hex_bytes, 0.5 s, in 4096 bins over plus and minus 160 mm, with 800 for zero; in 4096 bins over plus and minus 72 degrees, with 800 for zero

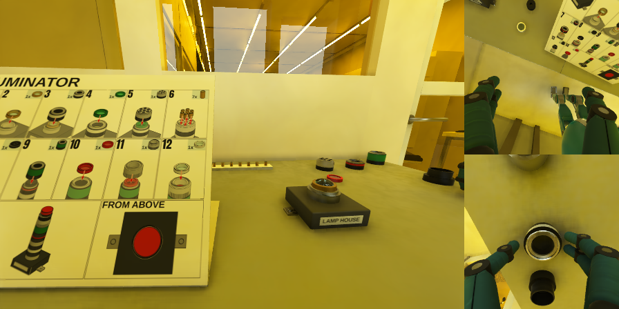R 626 157 343, 0 100 -1, -99 0 10, 71, tips 0 -45 146, 12 44 146, -12 43 147. L -404 -117 8, -10 97 22, 92 0 40, 126, tips 0 75 145, 12 -74 147, -12 -74 147. Base. Camera 191, 0 22 98, 100 0 0

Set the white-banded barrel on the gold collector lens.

8038048AD8008008006D4800800800800800800800800800800800800800800800000800800800800800800800800800800800800
